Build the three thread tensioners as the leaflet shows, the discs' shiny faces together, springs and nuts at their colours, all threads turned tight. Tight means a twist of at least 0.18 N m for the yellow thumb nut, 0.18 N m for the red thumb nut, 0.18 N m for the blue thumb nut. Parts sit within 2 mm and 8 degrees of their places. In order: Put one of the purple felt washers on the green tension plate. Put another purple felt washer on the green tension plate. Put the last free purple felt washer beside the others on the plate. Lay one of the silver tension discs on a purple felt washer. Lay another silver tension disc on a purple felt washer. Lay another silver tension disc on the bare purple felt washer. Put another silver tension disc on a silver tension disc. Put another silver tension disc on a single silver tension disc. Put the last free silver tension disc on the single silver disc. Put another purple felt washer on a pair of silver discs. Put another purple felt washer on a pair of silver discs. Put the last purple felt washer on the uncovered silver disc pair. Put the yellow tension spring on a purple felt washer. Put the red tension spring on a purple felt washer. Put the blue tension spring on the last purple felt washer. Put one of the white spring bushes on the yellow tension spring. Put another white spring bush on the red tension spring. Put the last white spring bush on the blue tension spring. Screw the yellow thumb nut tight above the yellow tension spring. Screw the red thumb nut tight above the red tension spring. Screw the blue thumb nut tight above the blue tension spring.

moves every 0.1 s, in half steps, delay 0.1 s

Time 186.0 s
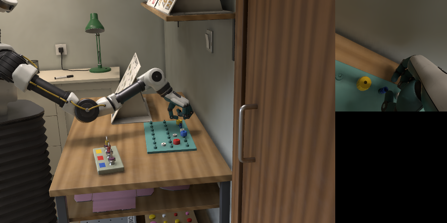C518 R511637643500600500599500490010t518529606i518565608m507543574r490540566l479539559e413617626

hold
R498498500
R498502498
R496504500
R496502500
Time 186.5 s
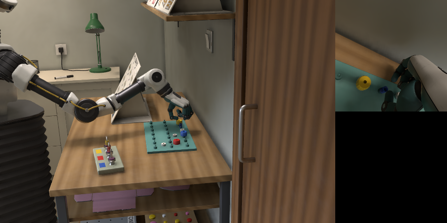C518 R511638642500600500599500489010t518529606i518565608m507543574r490540566l479539559e413617626

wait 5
R496494502
hold
hold
R498496500
hold
R498510500
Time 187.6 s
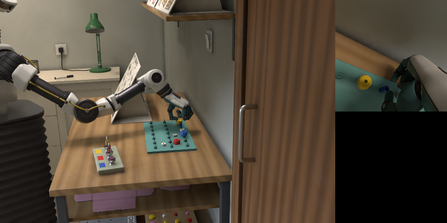C518 R511638643500600500599500489010t518529606i518565608m507543574r490540566l479539559e413617626

R498526500
R496530500
R496520500
R498510500
hold
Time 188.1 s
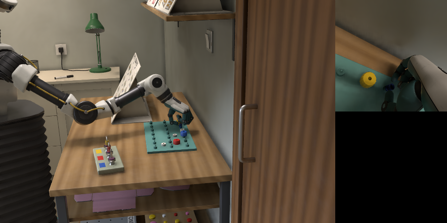C518 R511644643500600500599500489010t518529606i518565608m507543574r490540566l479539559e412619625

hold
R496494500
hold
Rt500503500i500497500
Rt500505500i501495500
hold
